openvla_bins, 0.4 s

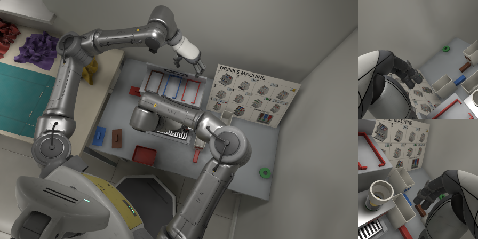R -26 34 1007, 0 34 94, 98 -19 6, 66, tips 12 9 134, 26 92 136, 7 92 135, -11 43 71. L 34 -204 931, 0 33 94, -92 -37 14, 73, tips 11 -6 134, 26 -96 136, 7 -96 135, -11 -44 71. Base. Camera 1271, 0 -33 -94

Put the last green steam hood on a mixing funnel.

128 128 128 128 128 128 163 128 128 128 128 128 128 128 128 128 128 128 128 128 128 128 128 128 128 180 128 128 128 128 128 128 128 128 128 128 128 128 142 103 82
